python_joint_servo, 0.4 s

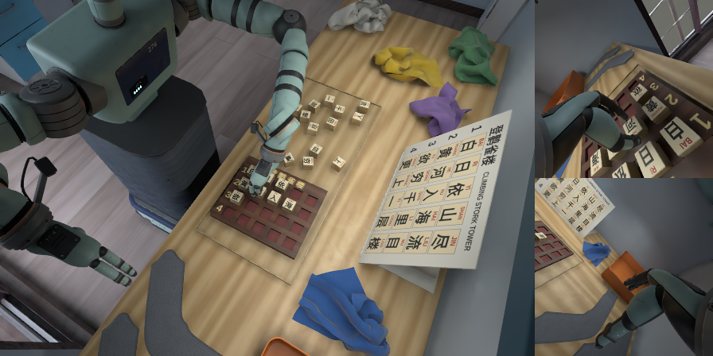R joints 105 125 -71 121 126 -82 48, 419 -425 1084, 0 0 -100, 100 -1 0, 81, tips 13 -10 103, 18 89 104, 3 90 105. L joints 93 33 -83 86 113 -51 -10, 499 -77 814, 0 1 -100, -2 100 1, 20, tips 13 -17 104, 13 -61 105, 5 -37 53. Torso joints 166. Base. Camera 710 -408 1580, -24 42 -87, 88 48 -1
right.servo_j([1.837, 2.185, -1.231, 2.104, 2.196, -1.430, 0.832])
right.gripper.move(0.081)
right.move_thumb(0.013, -0.010, 0.103)
right.move_index(0.018, 0.089, 0.104)
right.move_middle(0.003, 0.090, 0.105)
left.servo_j([1.629, 0.572, -1.444, 1.500, 1.974, -0.884, -0.175])
left.gripper.move(0.020)
left.move_thumb(0.013, -0.017, 0.104)
left.move_index(0.013, -0.061, 0.105)
left.move_middle(0.005, -0.037, 0.053)
torso.move(0.166)
base.move(0.000, 0.000, 0.000)

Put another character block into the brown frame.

right.servo_j([1.838, 2.184, -1.228, 2.105, 2.197, -1.433, 0.836])
left.servo_j([1.640, 0.724, -1.438, 1.639, 2.022, -0.899, -0.195])
left.move_index(0.013, -0.062, 0.105)
left.move_middle(0.005, -0.036, 0.061)
